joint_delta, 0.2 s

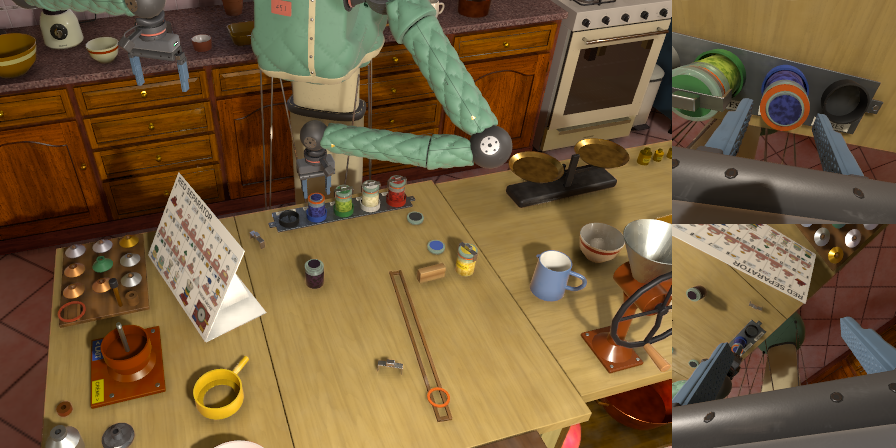R joints 96 53 -82 125 -80 98 -107, 613 -192 578, 0 0 -100, 0 -100 0, 110. L joints 39 46 -93 136 37 -89 123, 341 104 104, 0 0 -100, 53 -85 0, 62. Torso joints 941. Base. Camera 1821 592 1297, -73 -21 -65, -27 96 0

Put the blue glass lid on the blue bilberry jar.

L523527507535527490500500 B500500500
